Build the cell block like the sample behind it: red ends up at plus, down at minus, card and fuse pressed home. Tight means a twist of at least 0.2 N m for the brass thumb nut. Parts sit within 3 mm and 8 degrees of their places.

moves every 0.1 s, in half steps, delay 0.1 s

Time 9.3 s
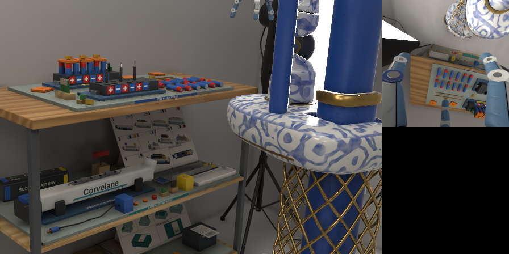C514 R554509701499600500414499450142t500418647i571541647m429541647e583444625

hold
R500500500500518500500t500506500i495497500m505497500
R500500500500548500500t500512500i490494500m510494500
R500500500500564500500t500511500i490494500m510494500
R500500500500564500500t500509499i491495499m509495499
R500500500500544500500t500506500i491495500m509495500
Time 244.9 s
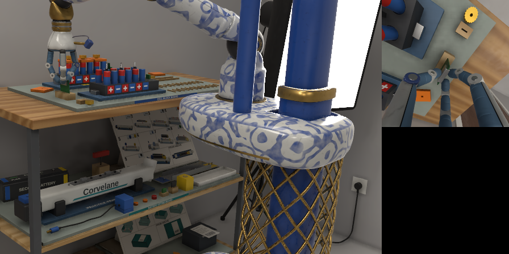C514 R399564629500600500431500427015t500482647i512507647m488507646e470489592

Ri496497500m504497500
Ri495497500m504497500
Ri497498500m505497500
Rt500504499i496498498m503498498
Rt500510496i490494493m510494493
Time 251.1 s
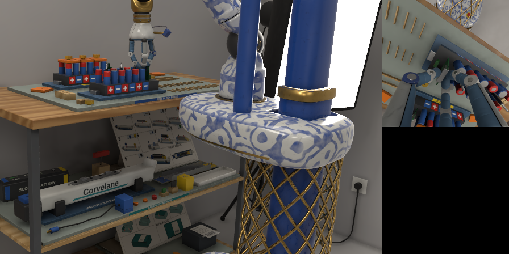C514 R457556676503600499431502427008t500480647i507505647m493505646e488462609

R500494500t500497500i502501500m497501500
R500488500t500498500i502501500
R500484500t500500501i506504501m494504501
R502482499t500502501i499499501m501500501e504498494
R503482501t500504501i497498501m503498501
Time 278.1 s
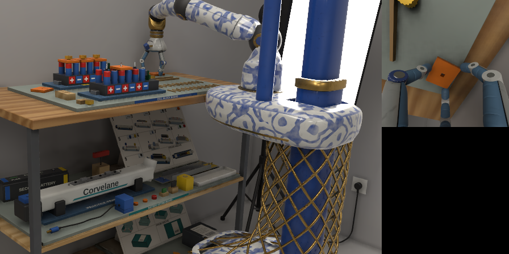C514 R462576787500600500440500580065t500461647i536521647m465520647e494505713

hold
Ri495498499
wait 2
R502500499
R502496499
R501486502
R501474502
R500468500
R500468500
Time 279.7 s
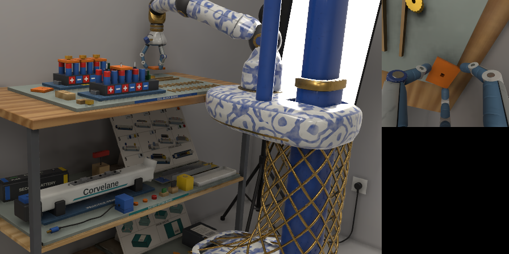C514 R462570787500600500440500580064t500460646i536520646m465520647e496502713

R496472455500480500500
R491470421500468500500e478450419
R489472396499456498500e479442396
R489474382499452498500i496497499e490436392
R488474380499450498500e502438396
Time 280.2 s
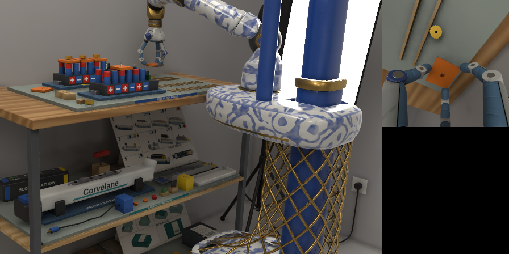C514 R460564772500600501424499565064t500460646i536520646m465520646e492491697

R489476382497450499500e512444401
R489476382497452499500i495498499e521448409
R489474382499452498500i495499499e530450412
R489474382499450498500e537452419
R488474380499450498500e541454426
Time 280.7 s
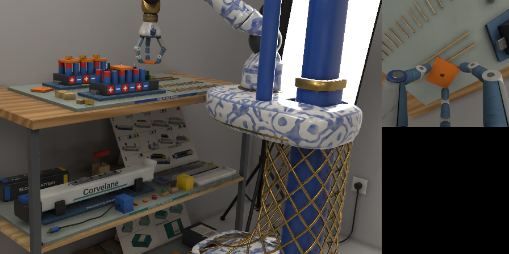C514 R457558740499600501403499526064t500460646i536520646m466520646e496475671

R487474382497450499500e545458433
R487474382497450499500e548464440
R489474382499450498500
R489474382499452498500
R487474382499452498500
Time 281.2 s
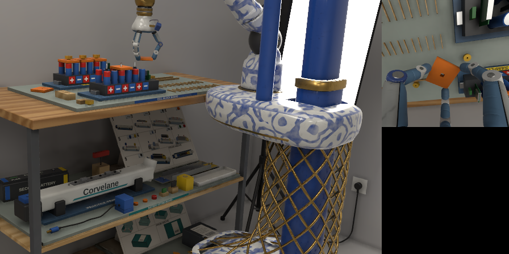C514 R454551709499600501402500480064t500460646i536520646m465520646e509464653

R487476382499450498500e545478462
R487476384497450499500e541484465
R489476388497452499500e537486473
R490480398498458501500e531490479
R493498427500470500500
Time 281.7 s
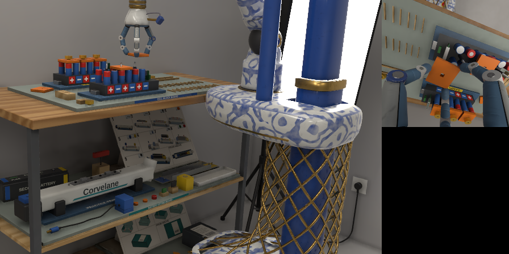C514 R451544677500600500421500439064t500460646i536520646m465520646e521458643

R496516457500484500500
R497516484497494499500
hold
Ri496498499
hold
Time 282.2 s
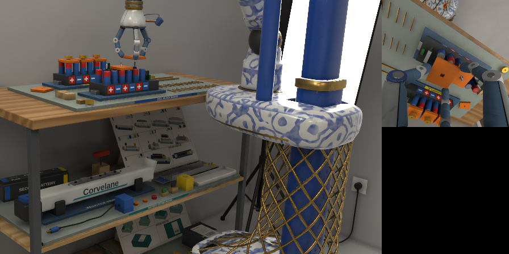C514 R450546666501600500431500427064t500460646i536520646m465520646e523459640

Rt500504500i495497500m505497500
Rt500505500i496498500m504497500
Rt500503501i498499501m502498501
Rt500500501m501499500
Rt500504499i495497499m506497498
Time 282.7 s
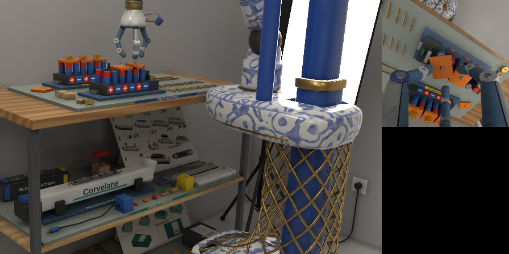C514 R450546666500600500431500427052t500465646i530517646m471516646e523459640

R500496500t500500501i501500500m498501500
R500488500t500499500
R500482500i503502501
hold
hold
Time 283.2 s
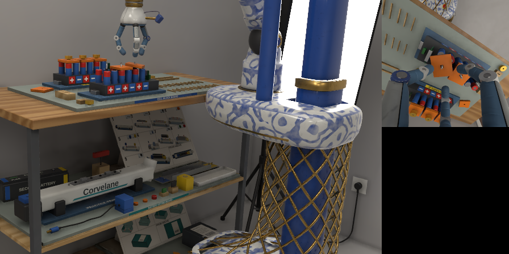C514 R450543666500600500431500428053t500465646i530517646m470517646e524458641

hold
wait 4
R504502507499482504500t500496500i504502500m496502500
R509504514501464508500t500490500i509505500m491505500
R510504518501456510500t500488500i510506500m490506500
R508506518501454510500t500492500
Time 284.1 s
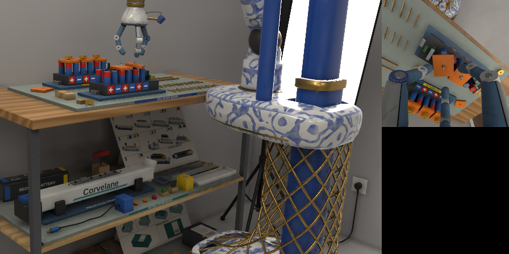C514 R451544668497600500441498419062t500461646i534519646m466519646e526456643

R508506518503454510500e520484523
R510506518503456510500e521486520
R509506516503458510500e522486522
R509506514505462509500
R505502509504478505500
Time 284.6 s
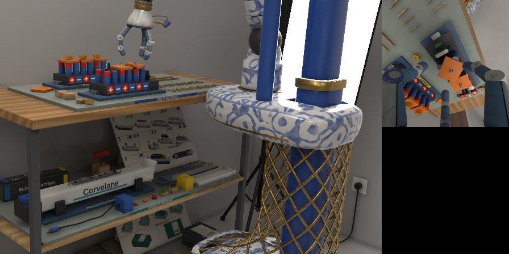C514 R453546672488599499479496402078t500453646i541523646m459523646e531452650

hold
R500500500500500500500
hold
hold
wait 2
R499514503496500501500
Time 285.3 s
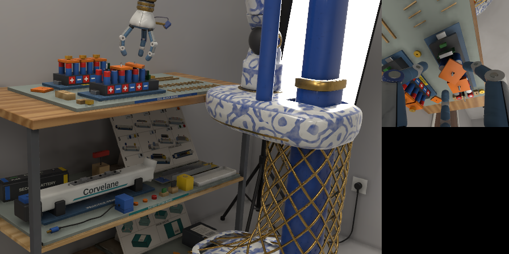C514 R453546673486599499489498401078t500453646i541523646m459523646e533451652

R499528503495500504500
R497530503
R498524501
R498516501498500501500
R497510499t500503500i498499500m502499500
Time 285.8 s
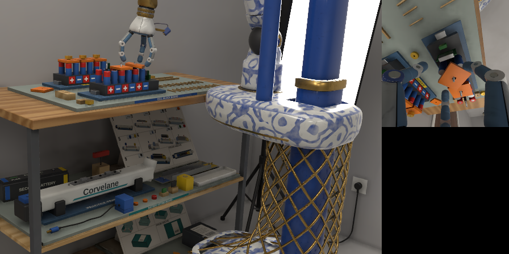C514 R453552674485599497489495401078t500453646i541523646m459523646e530452652

R499506498t500508500i493496500m507496500
Rt500501500i498499500m502499500
R499500498t500505499i493496499m507496499
Rt500506499i493496499m507496499
R499500498i493496499
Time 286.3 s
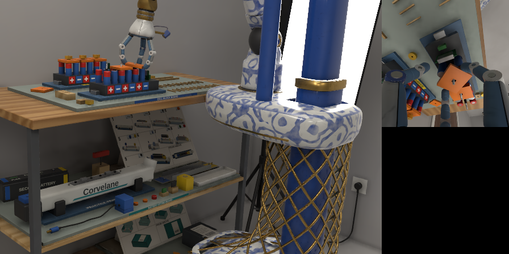C514 R453553673485599496489494401069t500457646i537521646m464521646e529452652

hold
Ri493497499
hold
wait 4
R500498500
R500496500502500499500
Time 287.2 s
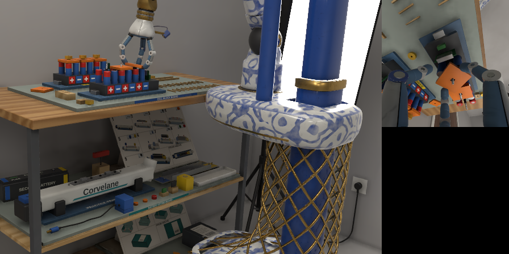C514 R452553673485599496489494401062t500463646i536520646m465518646e529452652

R499494503502500493500
R496494501503500484500
R496494501505504482500
R498494501503508482500m506498499
R503494501501518489500e481514481
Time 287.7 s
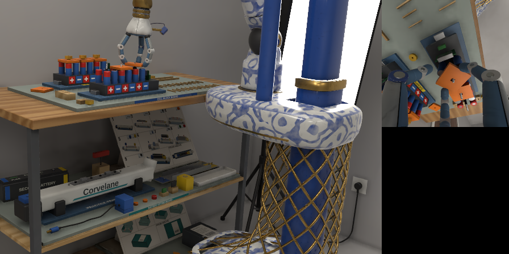C514 R452552673492600498488497401062t500463646i535519646m465519646e525454649

R504498501501528496500t500503500i492497499m508497499
R508500498500534500500i493497499
R508500498500536500500
R506500498500538500500t500501500
R506500498500538500500
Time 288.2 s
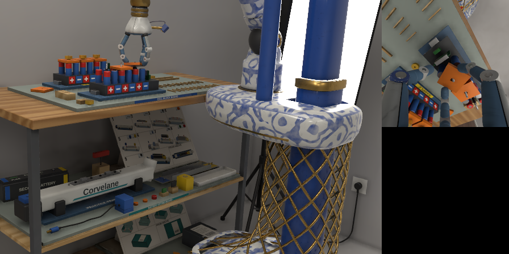C514 R454552673498600500463499407056t500466646i533517646m467518646e524456646

R506500498500536500500t500498501i498502501m502500500
R505500496500534500500m503500500
R505500496498530501500e499504485
R504500499498522501500i496501500m504500500
R502500499500512500500
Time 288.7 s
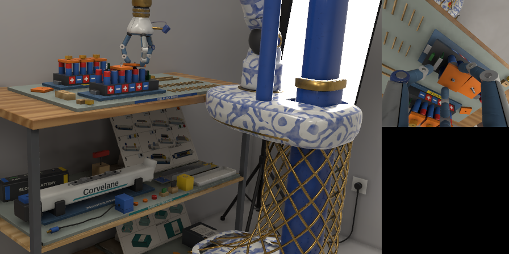C514 R455552672498600500437499422058t500465646i533518647m467518647e525457643

hold
R500498500i495499499m505499499
hold
hold
Ri494499498m506499499
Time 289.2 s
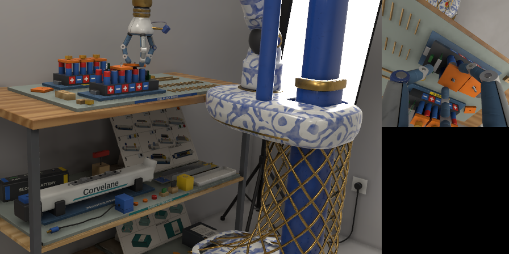C514 R455552672498600500431498427058t500465646i533519647m467519647e525457642

Rt500496500i497500498m504500499
Rt500491500i503504499m498503499
Rt500490500i505505499m496505499
Ri506505500m494505499
Rt500497500i505502500m495502500
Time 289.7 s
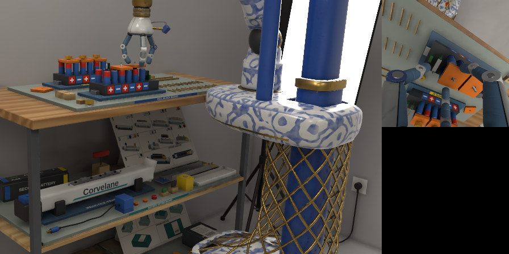C514 R455552672498600500431498427065t500459647i534521646m466520647e525457642

hold
Ri501499500
R500506500499500498500m499500500
R498510501501500496500
R498510501
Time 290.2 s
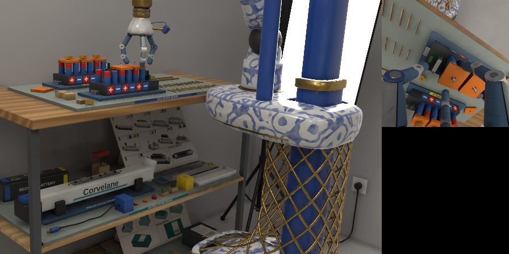C514 R455552672498600500431499427076t500454647i540523646m461523646e524457642

R499508498
hold
hold
Rt500503500i498499500m502498500
Rt500505500i496497500m504497500
Rt500505500
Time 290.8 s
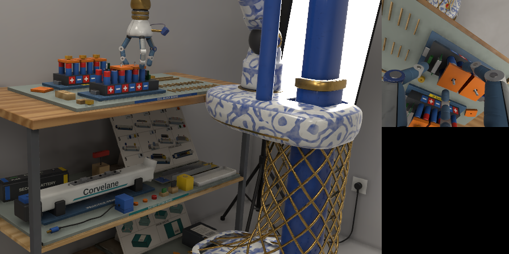C514 R455554672500600500431500427074t500455647i539523646m461522646e523458641

Rt500505500i496498500m504498500
Rt500504500i496498500m504498500
hold
Rt500501499m504498499
hold
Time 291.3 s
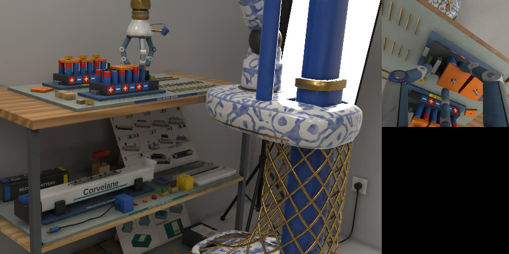C514 R455554672500600500431500427064t500462647i536520646m465520647e523458641

hold
R500500500
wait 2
R500500500
R500502500
R500504500
R500504500
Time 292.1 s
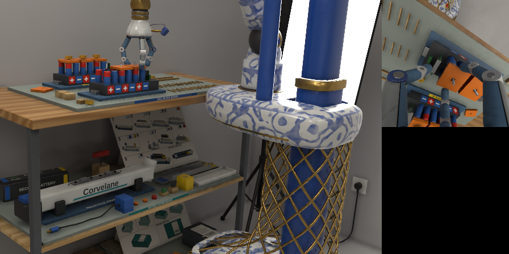C514 R455554672500600500431500427063t500462646i536520646m465519646e522458641

R500504500
R500504500
R500504500
hold
hold
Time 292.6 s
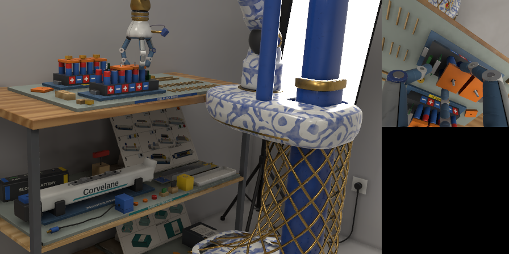C514 R455555672500600500431500427063t500462646i536520646m465519646e522459641

hold
Rt500499500m502500500
Rt500496501i500501500m499502501
Rt500492501i504503500m495504501
Rt500492500i505504500m494505500
Rt500495500
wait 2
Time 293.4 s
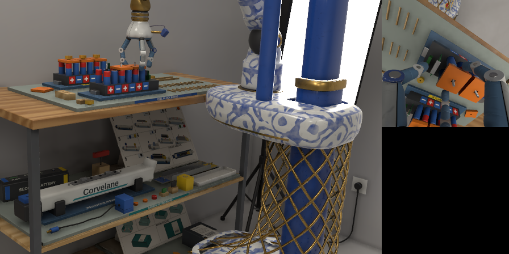C514 R455555672500600500431500427076t500454646i540523646m460523647e522459641

hold
R501484502
R501456502
R500438500
R500440500
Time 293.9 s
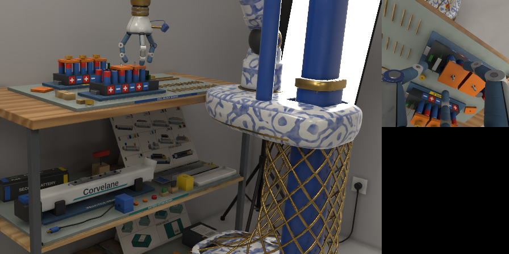C514 R455549672500600500431500427079t500453646i541523646m459524646e524457642

R500460500
R500482500e504500499
Re498504494
R500500500
hold
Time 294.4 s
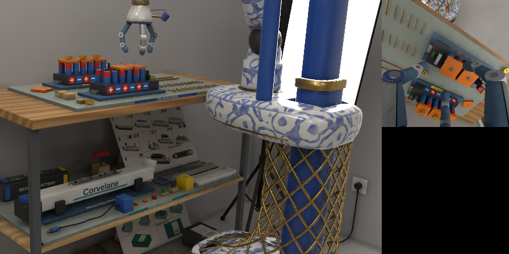C514 R455542672500600500431500427079t500453646i541523646m459524646e527455643

B500502500
B500506500
B500513500
B500520500
B500526501
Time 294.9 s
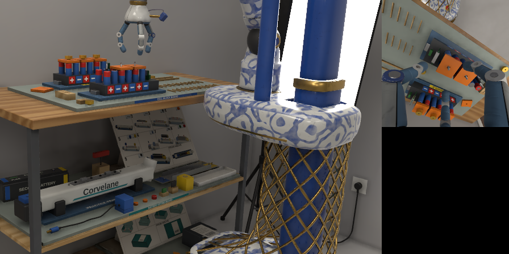C514 R452542669500600500431500427079t500453646i541523646m459524646e525455641

B500531501
B500536501
B500541500
B500544501
B500546501
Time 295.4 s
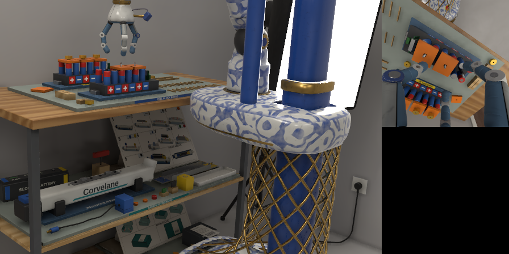C514 R441542657500600500432500427079t500453646i541523646m459524646e513455629

B500547501
B500548501
B499546501
B499545501
B500542500
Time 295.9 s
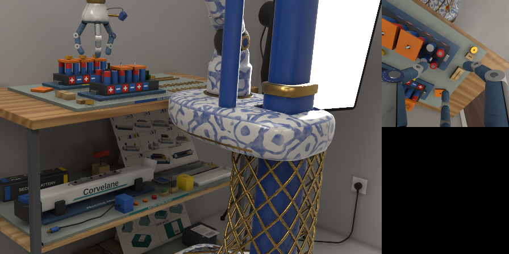C514 R422542637500600500432500427079t500453646i541523646m459524646e496455610

B500538500
B500533501
B500528501
B500522500
B500515500
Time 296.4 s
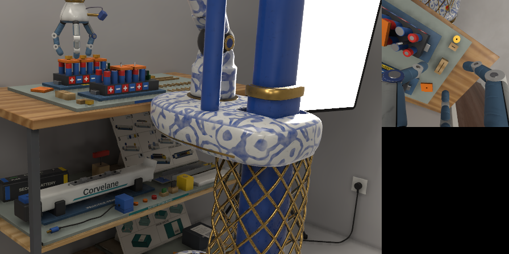C514 R410542624500600500432500427079t500453646i541523646m459524646e483455596

B500508500
hold
hold
hold
R489510516500514500500
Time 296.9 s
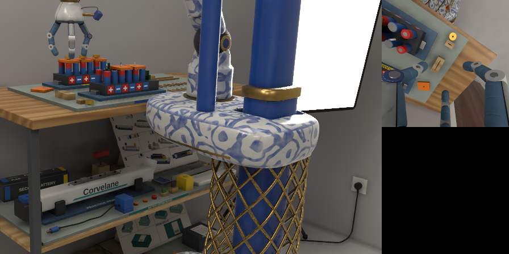C514 R407542621500600500432500427079t500453646i541523646m459524646e480455593

R474522531500530500500
R459536547500546500500
R452542558500556500500
R448546565501560502500e420558505
R448546567501562502500e422562513
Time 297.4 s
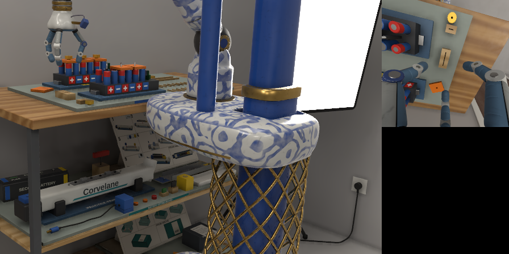C514 R398550632501600500410501456079t500453646i541524646m459524646e467463593

R448546565501562502500e425562522
R448546565501562502500e432562531
R449544563501558502500e438564535
R453542557501554502500
R464532545501542502500
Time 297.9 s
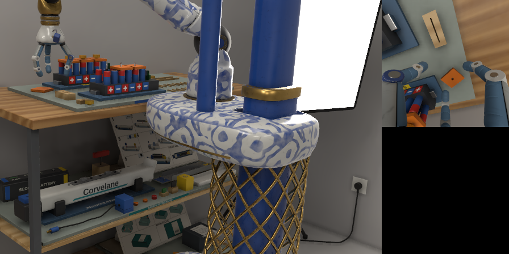C514 R385561648501600500400501505079t500453646i541524646m459524646e447480599

R476520531501530504500
R488510514501516502500
hold
hold
R500498500
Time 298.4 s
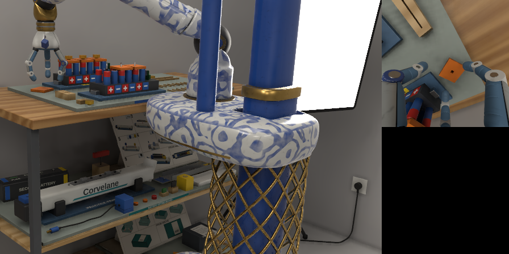C514 R380567655501600500404501528079t500453646i541524646m459524646e442488605

hold
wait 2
R499520503501500502500
R497540505501498502500
R499544504
R501534502
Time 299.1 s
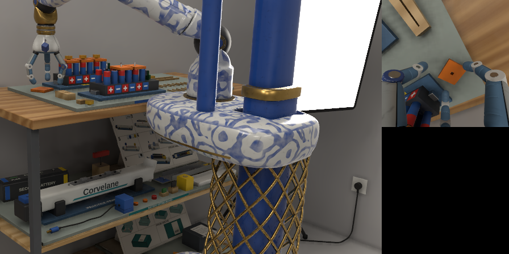C514 R379571655500600500404500527079t500453646i541524646m459524646e441489605

R500522500
R500514500t500503500i498499500m502499500
R500508500t500508500i493496500m507496500
Rt500501500i499499500m501499500
Rt500504499i493496499m506496499
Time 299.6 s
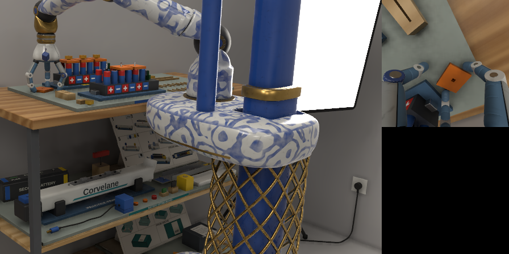C514 R379576655499600500404499527074t500456646i540523646m461523646e440491606

R501502502t500504499i492495499m506496499
hold
Rt500504500i493496500m505498500
Rt500503500i493496499m505498499
hold
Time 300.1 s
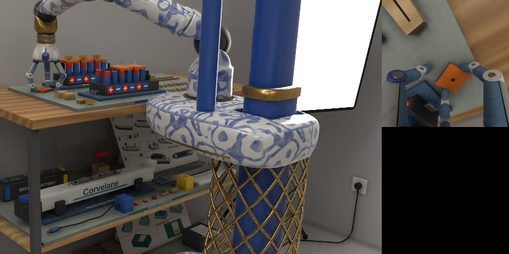C514 R379577656499600500404499527063t500462646i536520646m466519646e440491606

hold
Rt500501500
Rm505499500
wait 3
R502500499
R502496499
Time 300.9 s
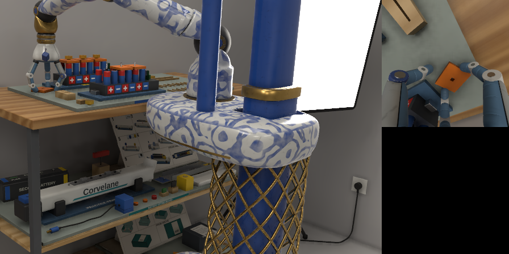C514 R379577656499600500404499527061t500464646i536519646m466518646e440491606

R500486500
R500474500m505499499e503494497
R500468500e505492496
R500470500e506490498
R501480502
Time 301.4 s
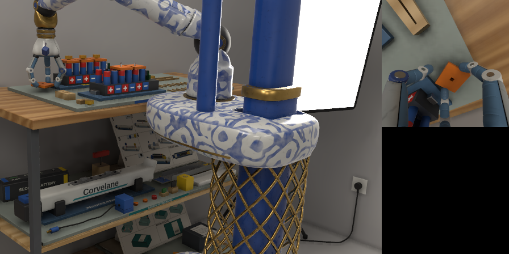C514 R379571655500600500404499527060t500464646i536518646m465518646e440490605

hold
hold
hold
R513482496500516500500
R529468493500534500500
R544464488500550500500
